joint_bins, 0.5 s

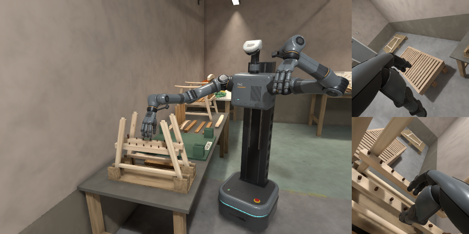R joints 54 46 -28 58 65 -63 -12, 755 -357 259, 1 0 -100, 94 35 1, 54, tips 17 11 124, 27 82 125, 6 83 124, -16 83 121. L joints 52 82 -12 119 81 -97 45, 531 294 549, 0 0 -100, -100 0 0, 96, tips 17 13 122, 29 -106 123, 6 -107 125, -18 -107 121. Torso joints 593. Base. Camera 1582 531 703, -74 -62 -27, -63 77 -4

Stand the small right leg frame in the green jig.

125 125 127 125 126 133 127 146 128 128 128 128 128 128 128 128 128 128 128 128 129 128 127 128 128 128 128 255 128 128 128 128 128 128 128 128 128 128 128 128 128 128 128 128
